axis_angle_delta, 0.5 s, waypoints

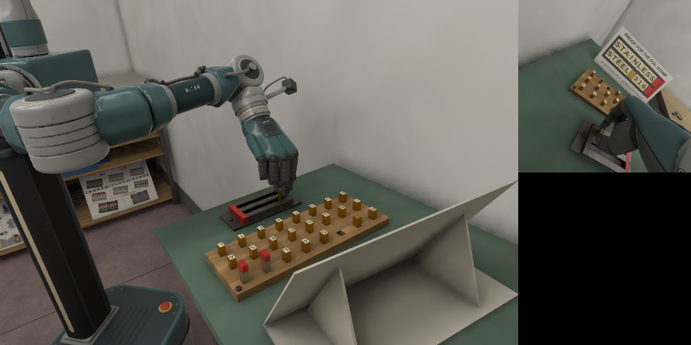R 622 -104 42, -1 -1 -100, 69 -73 0, 1, tips 15 34 124, 16 56 126, 6 44 67, -10 41 59, -21 40 53. Camera 738 -672 353, -24 87 -43, 97 23 -9

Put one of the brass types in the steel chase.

position: 0.2 0.0 -0.4; gripper: 0.0; thumb: 0.1 0.6 -0.2; index: 0.1 -0.6 -0.2; middle: 0.0 0.0 0.0; ring: 0.0 0.0 0.0; little: 0.0 0.0 0.0
